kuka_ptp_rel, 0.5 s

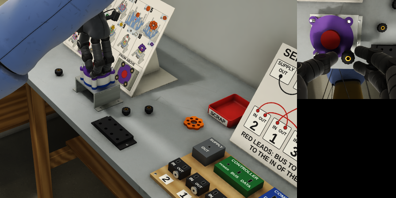R joints 132 23 -121 126 -58 24 -72, 584 -49 129, 0 0 -100, -15 -99 0, 27, tips 0 -26 177, 15 23 178, -15 24 178. Torso joints 546. Camera -159 -977 832, 60 57 -56, 71 -70 5

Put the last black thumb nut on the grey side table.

PTP_REL {A1 -0.44, A2 -0.06, A3 -0.13, A4 0.09, A5 0.09, A6 -0.56, A7 0.07}
GRIP(13.4)
SET_thumb({thumb_x 0.0, thumb_y 7.8, thumb_z -0.1})
SET_index({index_x 0.0, index_y -6.3, index_z -0.2})
SET_middle({middle_x 0.0, middle_y -6.9, middle_z 0.3})
